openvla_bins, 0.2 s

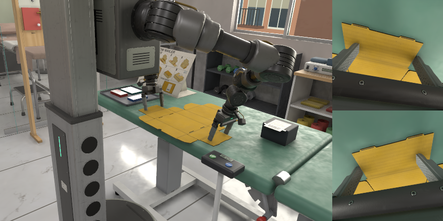R 238 110 1259, -25 83 50, -73 18 -66, 110. L -67 -22 1561, 11 98 15, 73 -18 66, 110. Base. Camera 564, 5 -93 -36

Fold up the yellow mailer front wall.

126 125 125 128 128 128 255 126 126 125 128 128 128 255 128 128 128
